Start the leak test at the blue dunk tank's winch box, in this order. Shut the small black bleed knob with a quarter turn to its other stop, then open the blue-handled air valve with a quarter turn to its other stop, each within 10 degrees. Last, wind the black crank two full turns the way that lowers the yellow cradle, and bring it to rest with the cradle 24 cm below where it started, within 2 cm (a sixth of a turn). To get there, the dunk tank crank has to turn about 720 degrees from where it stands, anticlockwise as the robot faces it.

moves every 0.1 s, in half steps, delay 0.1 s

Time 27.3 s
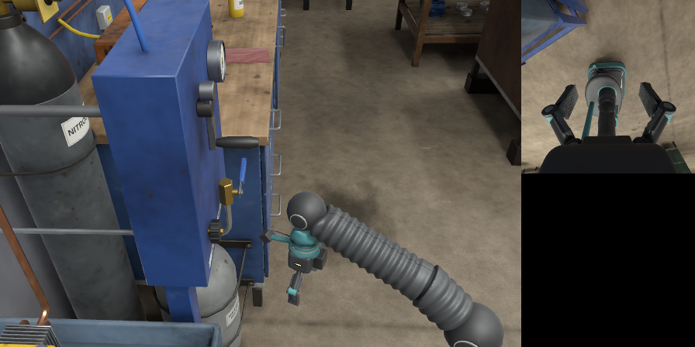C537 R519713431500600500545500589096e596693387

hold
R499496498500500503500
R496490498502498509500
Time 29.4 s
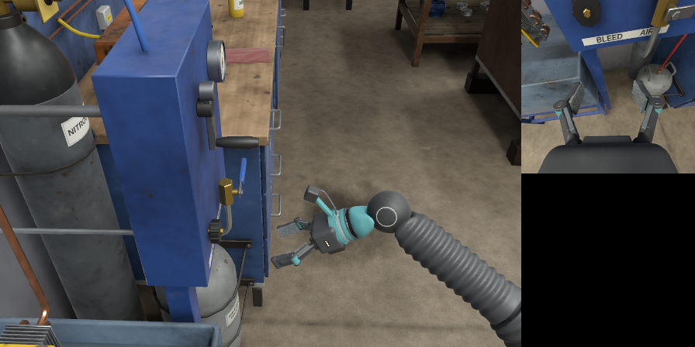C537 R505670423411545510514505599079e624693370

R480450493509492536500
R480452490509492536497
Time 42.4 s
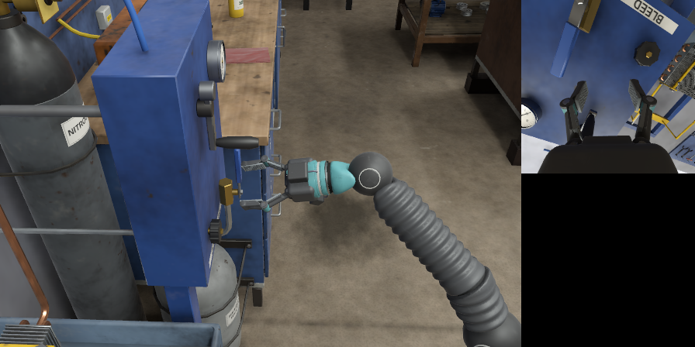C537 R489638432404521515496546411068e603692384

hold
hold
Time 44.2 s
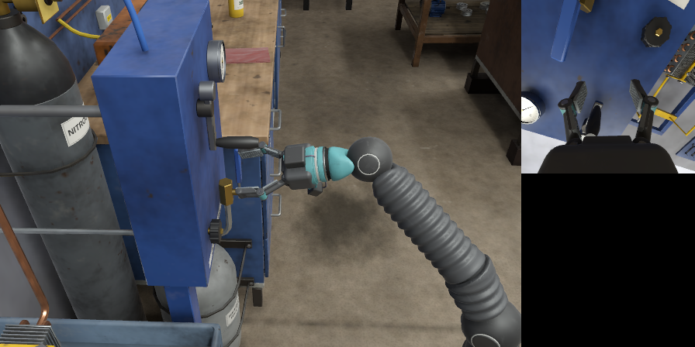C537 R488628431404522515495543410071e602685385

R500454500e500458500
R500456500e502456499
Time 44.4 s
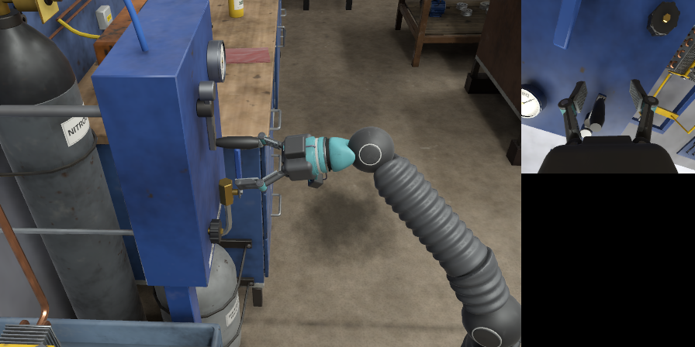C537 R488623431404522515495543410071e601681385

R500458500e503456498
R500458500e502456499
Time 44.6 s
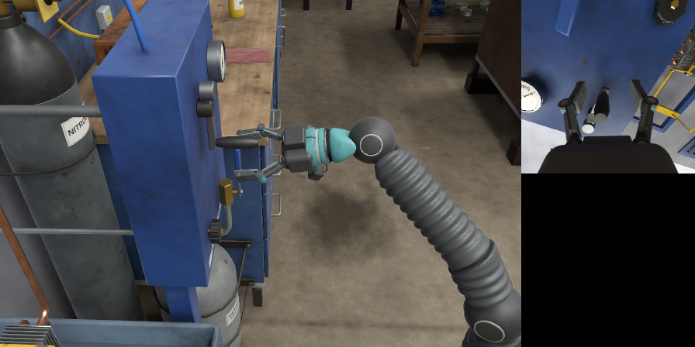C537 R488619431404522515495543410071e601676385

R500464500e506456495
R500476500e513460490
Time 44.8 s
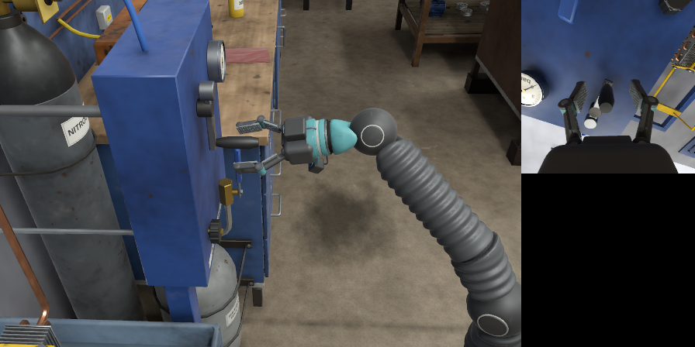C537 R488614431404522515495543410071e601671385

hold
hold
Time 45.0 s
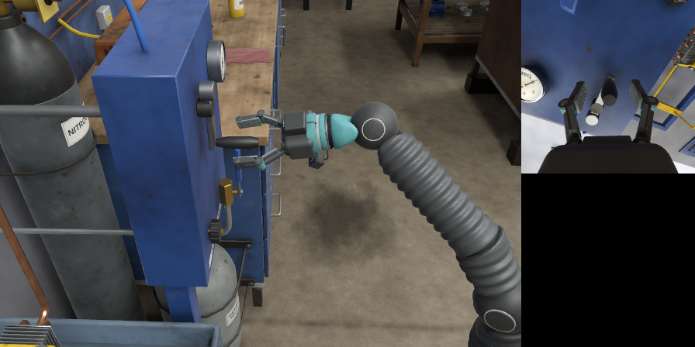C537 R488612431404522515495543410071e602667384

R501500502
hold
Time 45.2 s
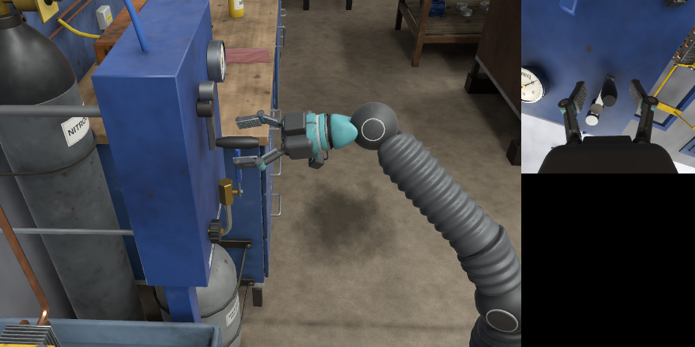C537 R488613431404522515495543410071e603666384

hold
R500500500500500500460
R500500500500500500460
R500498500500500500460
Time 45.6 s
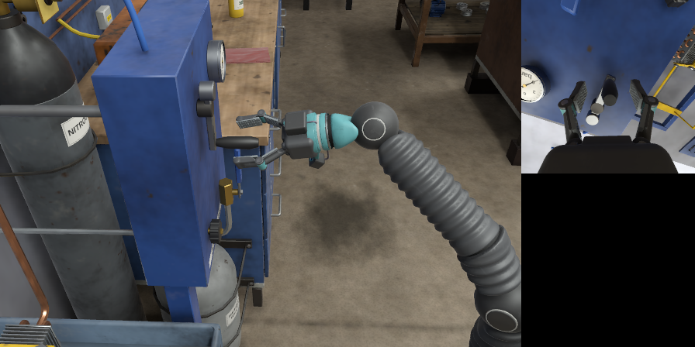C537 R489613431404522515495543410071e603666384

hold
hold
R500500500
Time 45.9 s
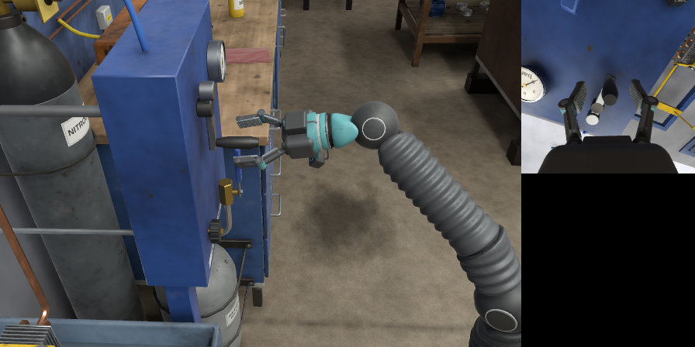C537 R489612431404522515495543410071e603666384

hold
R500500500500500500460
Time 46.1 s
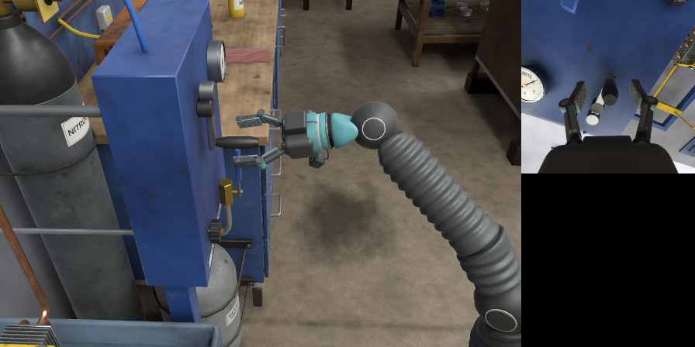C537 R489612431404522515495543410066e603666384

R500500500500500500460
R500500500500500500470
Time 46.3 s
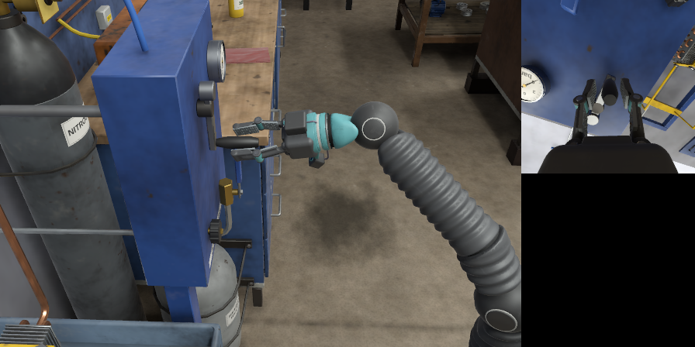C537 R489612431404522515495543410030e603666384

hold
hold
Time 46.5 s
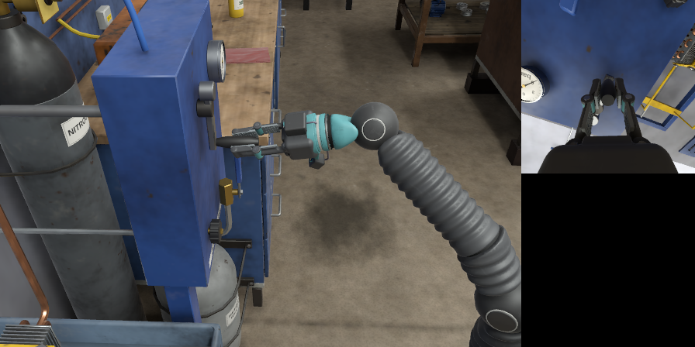C537 R488613431404522515496543410023e603666384

hold
R500498507507500500500
R502500516517500500500
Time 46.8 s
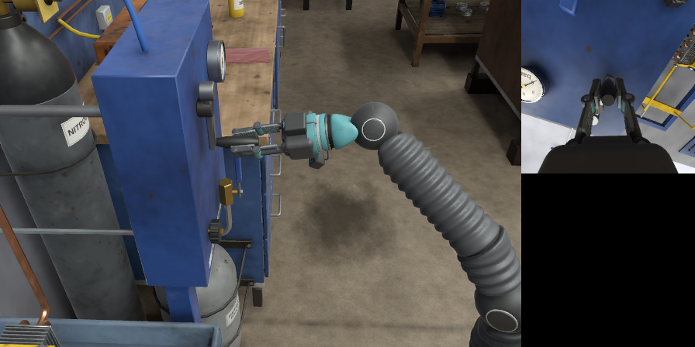C537 R488613431404522515496544410023e603666384

R504494532539500499500
R505486551558500497500
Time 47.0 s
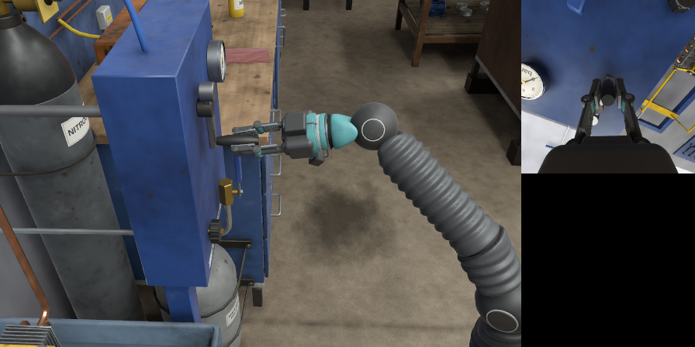C537 R489613433404521517496551414023e603666384

R505470564575500497500
R506452568585500497500
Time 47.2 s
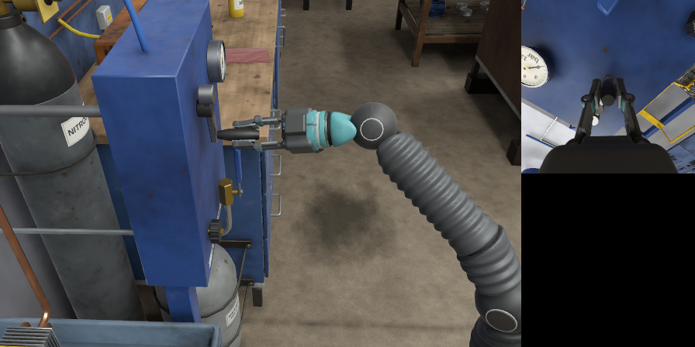C537 R489611438404517522497570429023e603666384

R504434556589500496500
R504422542591502495500
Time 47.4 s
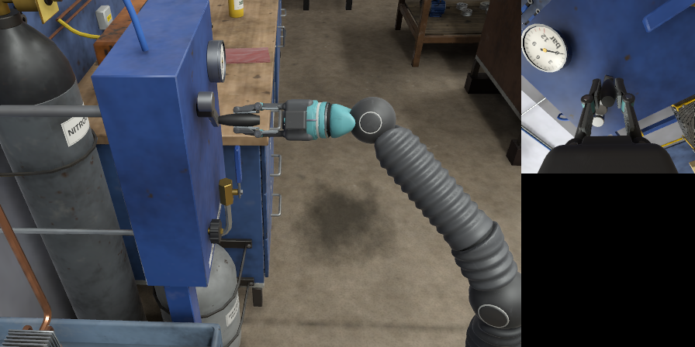C537 R489607445404511525498589455023e601667386

R503410520592506497500
R502408503593508501500
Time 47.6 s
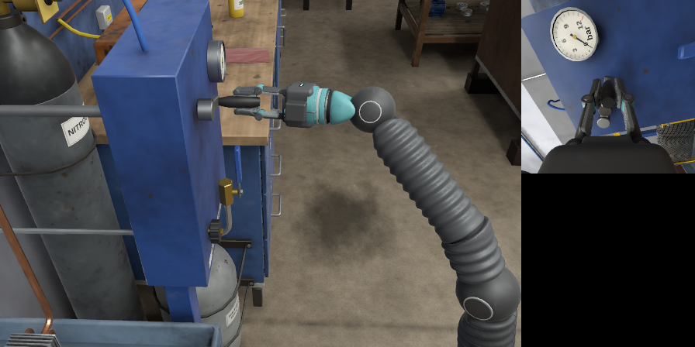C537 R489599449404503528500599487022e597668390

R500412480594508503500
R499416461594508503500
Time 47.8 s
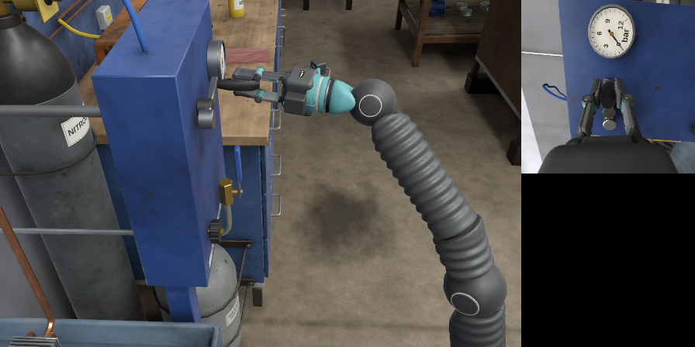C537 R489591450405494531501598521021e593669393

R497424442592506504500
R498436427588502502500
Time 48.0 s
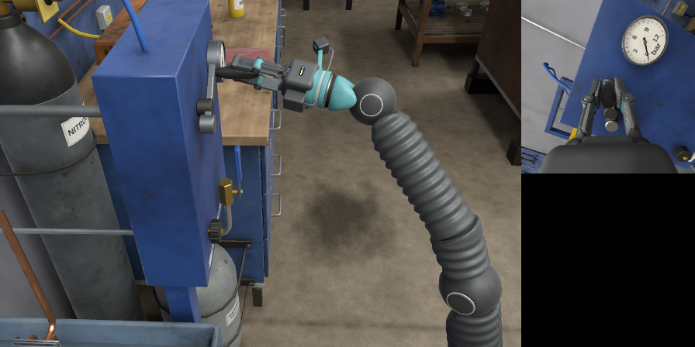C537 R489583446406484530503584554022e591669394

R497456415585498497500
R495474406584496492500
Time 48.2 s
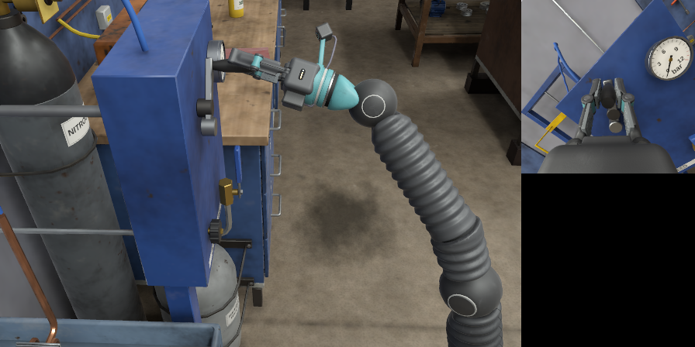C537 R489578441406476524504562578022e591669393

R495496406583496488500
R496516411581498485500
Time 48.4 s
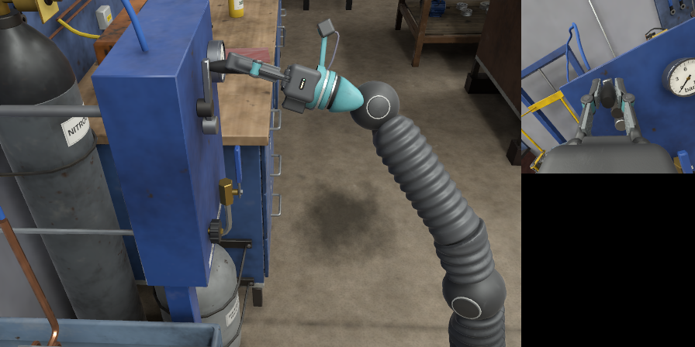C537 R489575432405473515505534594023e592669392

R497530422578498487500
R498538437571500492500
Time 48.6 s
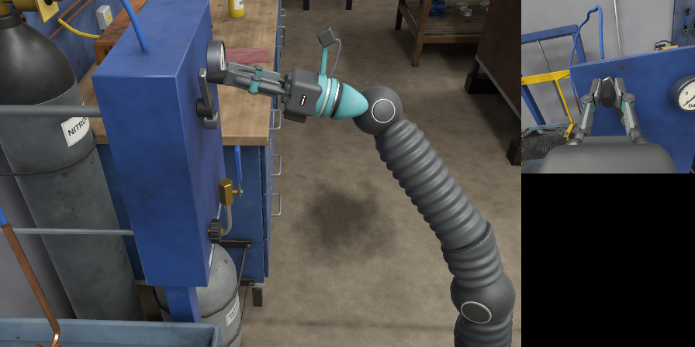C537 R488577423403475506505504600023e594668389

R498538454558500494500
R499532468539500496500
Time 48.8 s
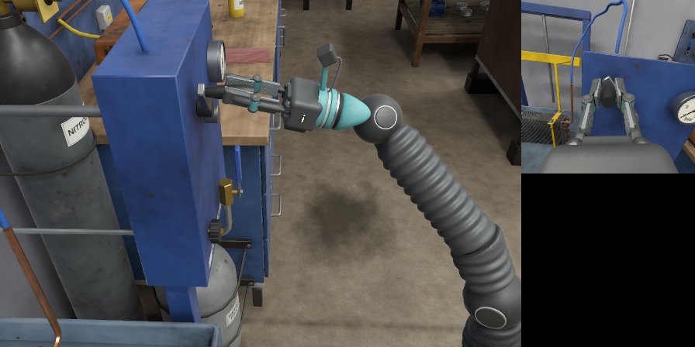C537 R488581418403476500505479598023e599667386

R500522483520500497500
R501512492507500500500
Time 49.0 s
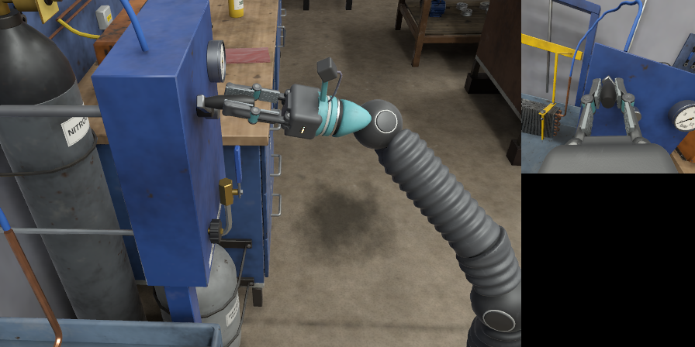C537 R488583416403477497505467594022e601666384

hold
hold
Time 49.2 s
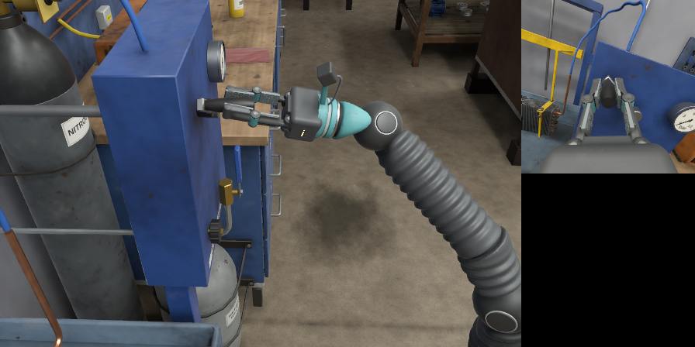C537 R488584415403477496505464593022e602666384

R502506499484494499520
R503504500468488497500
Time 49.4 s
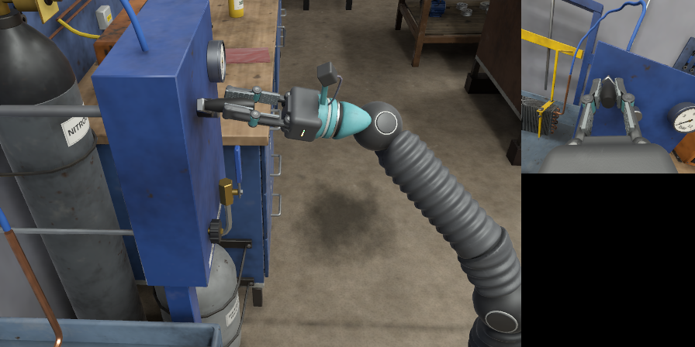C537 R488584415403477496505465594022e602666384

R503504500440480492500
R502502499415470486500
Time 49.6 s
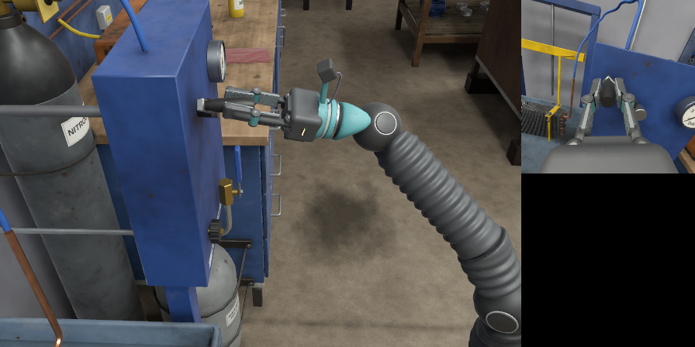C537 R488584416403477496501479598023e602666384

R500502497404466481500
R498502501403468480500
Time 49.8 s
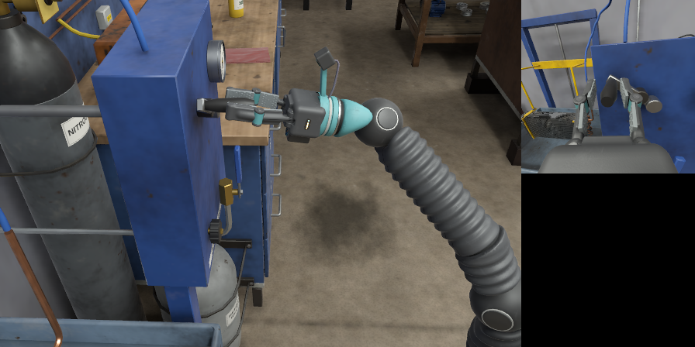C537 R488584415402480492489512599042e601667385

R502500499403472480500
R500502500403476480500
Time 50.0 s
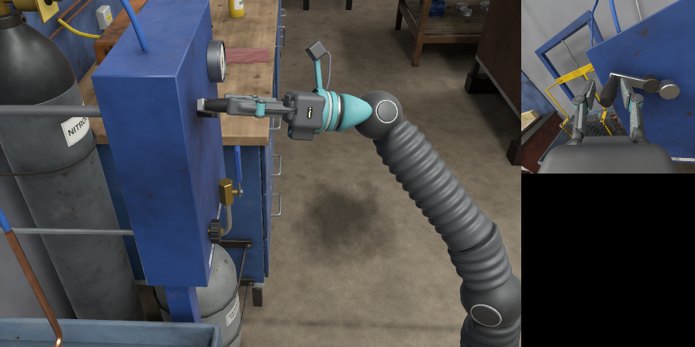C537 R488584415402483488481546587042e598667387

R499502498403478480500
R500500500403482480500
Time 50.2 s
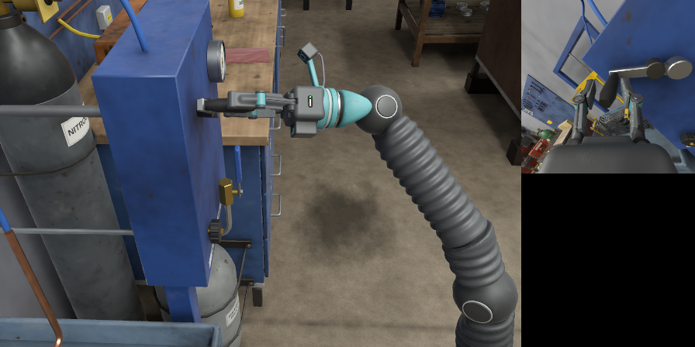C537 R488584415402486485479574564042e595668389

R498500501402486478500
R500500500406490480460
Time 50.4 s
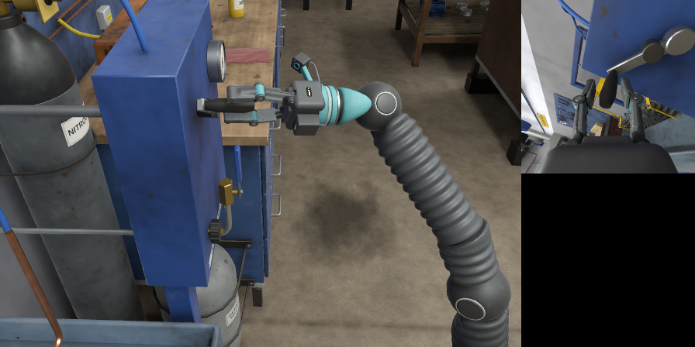C537 R488585415402488484483593533042e593668391

R500500500428496486460
R500500500456500491460
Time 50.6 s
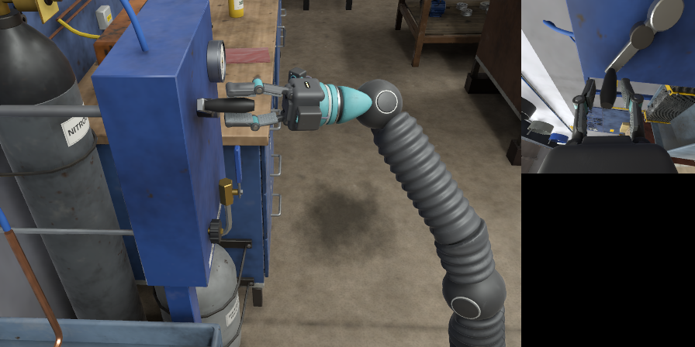C537 R488585415402489485489599501042e592669392

R501506494488500494461
R498516491516500495500
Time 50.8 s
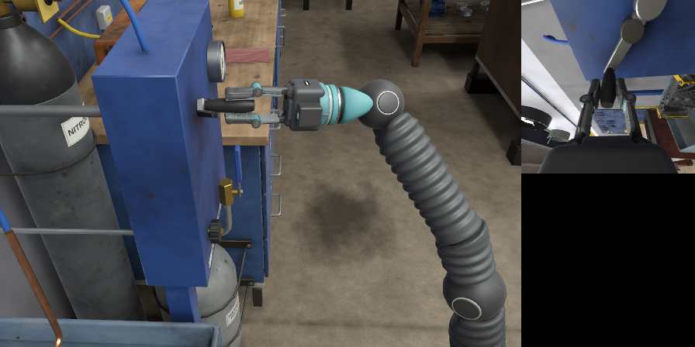C537 R488585415401491486492599489025e592669392

R499538486546498491500
R499560486569496486500
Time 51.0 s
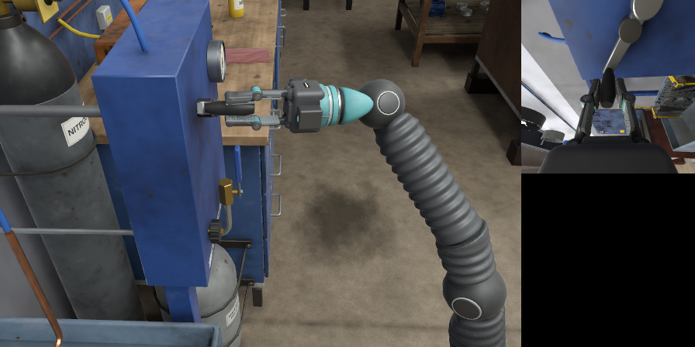C537 R488587414401494486495600498024e592669392

R499578498588494487500
R498588514598494487500
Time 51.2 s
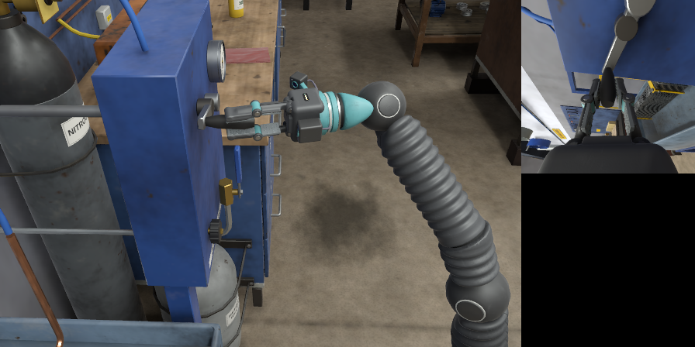C537 R488593412401504485500597526023e593668391

R500588537602494489500
R501582559602496489500
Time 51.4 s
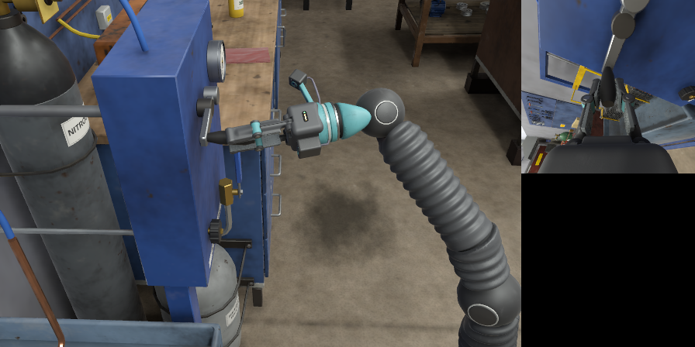C537 R488601413402513487503581559023e597667388

R502566580603498491500
R503546598601500492500
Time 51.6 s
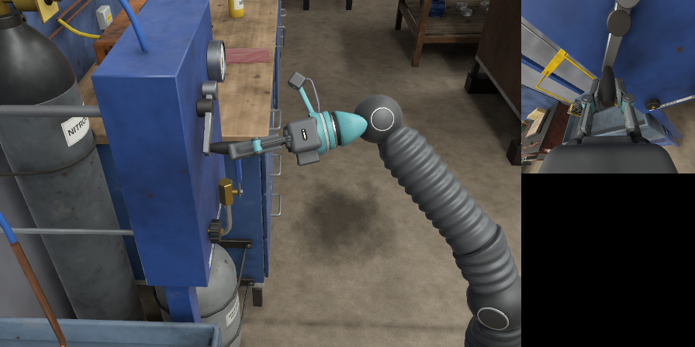C537 R488608418402520493504553585023e600667386

R503520608602500494500
R503494608604500495500
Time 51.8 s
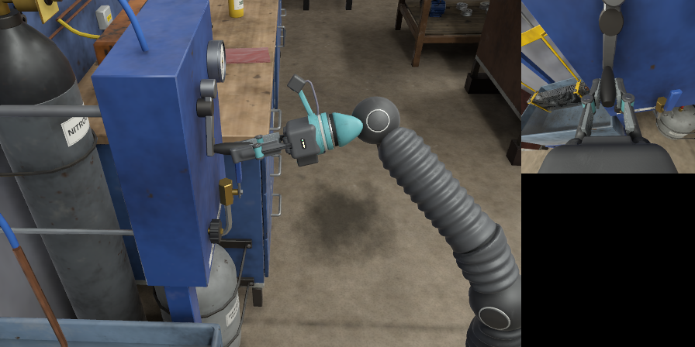C537 R489613426403524500505519598022e601667386

R503468595605500497500
R502448586602500499500
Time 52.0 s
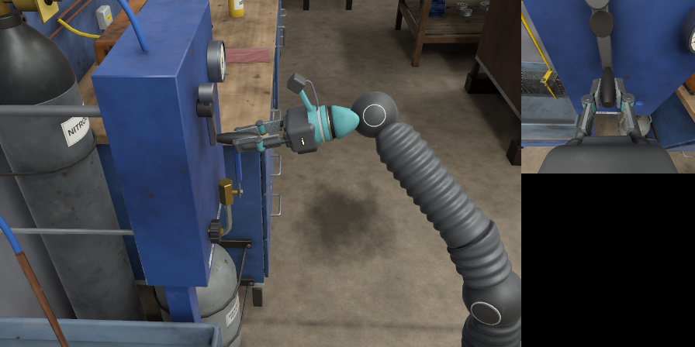C537 R489612436403524510505480598022e599667388

R501428569602500507500
R500416547604502510500
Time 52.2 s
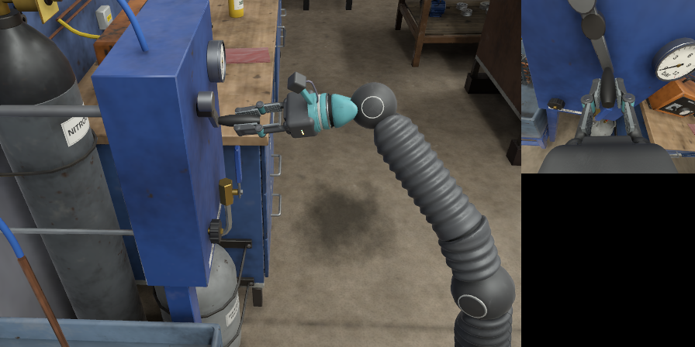C537 R490607444403519517504445584023e596668392

R500406527605508514500
R499398506605514517500
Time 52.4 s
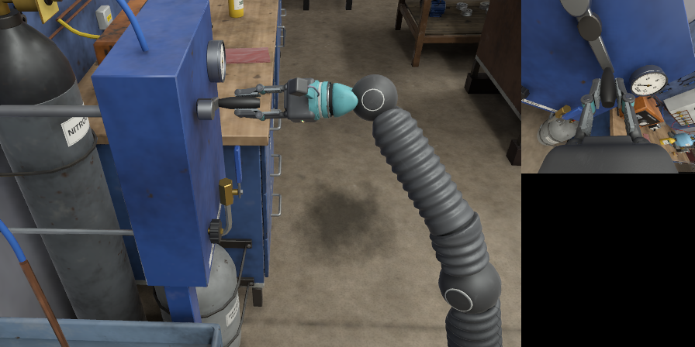C537 R490600448403512522503418558023e592669396

R498402487595518517500
R496414471582518514500
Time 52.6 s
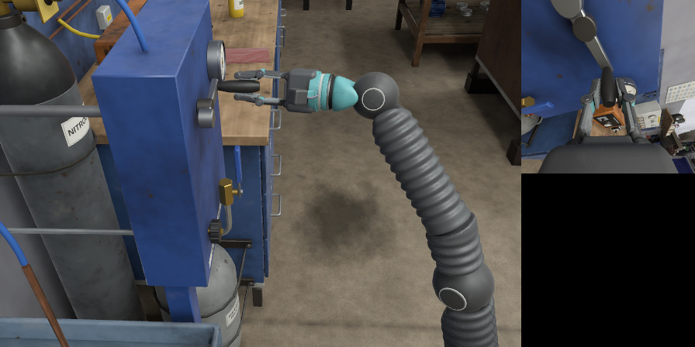C537 R490592449405501530506403524024e589670397

R496434468560512513500
R497452472538506511500
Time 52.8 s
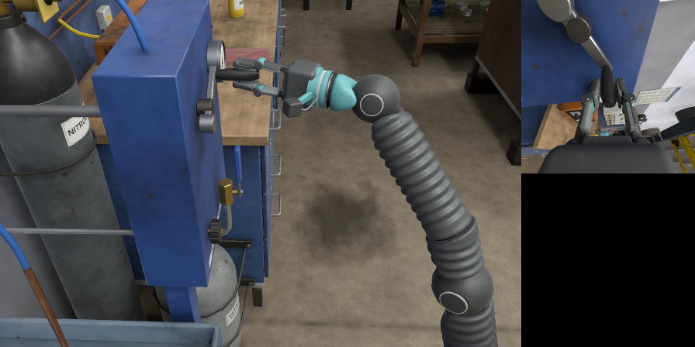C537 R490586447407493536507400497025e588670395

R496468481
R496476485508496511500
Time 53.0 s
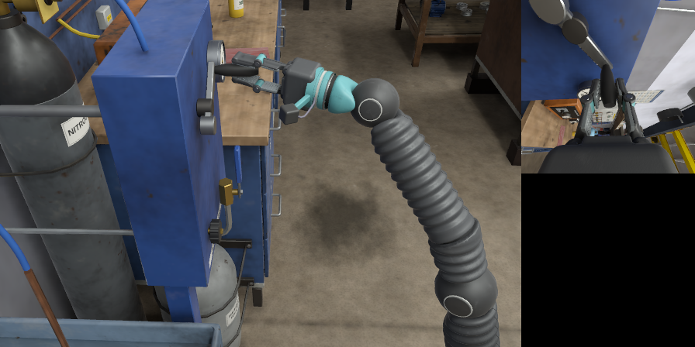C537 R490583445408489537506401486025e589670393

hold
R496480488501494512500
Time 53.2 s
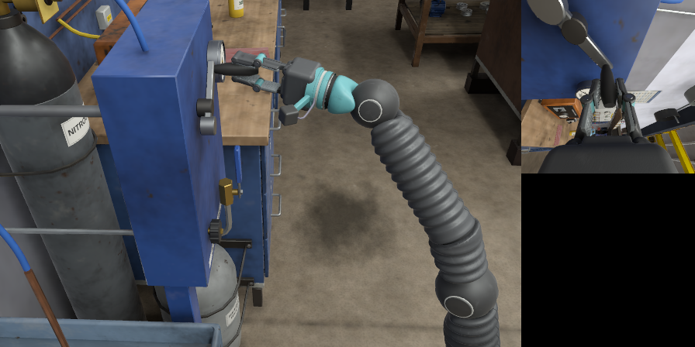C537 R490583445408488537506401485024e589669393

hold
R496482488
